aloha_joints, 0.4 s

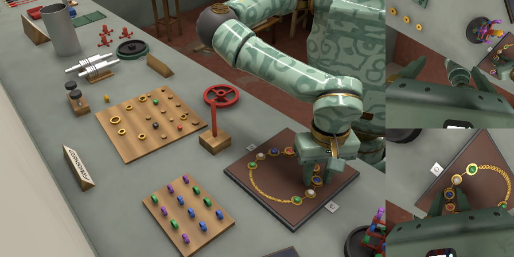R joints 102 16 -102 101 117 -93 74, 451 -23 891, 1 1 -100, 62 -78 0, 32. L joints 121 51 -90 108 153 -127 104, 457 242 1087, 0 0 -100, 0 -100 0, 110. Torso joints 274. Base. Camera 944 49 1450, -58 -47 -66, -57 82 -8
[2.105, 0.896, -1.562, 1.886, 2.663, -2.215, 1.809, 1.00, 1.778, 0.284, -1.777, 1.755, 2.041, -1.631, 1.291, 0.29, 0.274, 0.000, 0.000, 0.000]

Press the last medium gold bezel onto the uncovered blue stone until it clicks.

[2.105, 0.895, -1.562, 1.887, 2.663, -2.214, 1.810, 1.00, 1.824, 0.301, -1.769, 1.782, 2.102, -1.656, 1.302, 0.29, 0.274, 0.000, 0.000, 0.000]
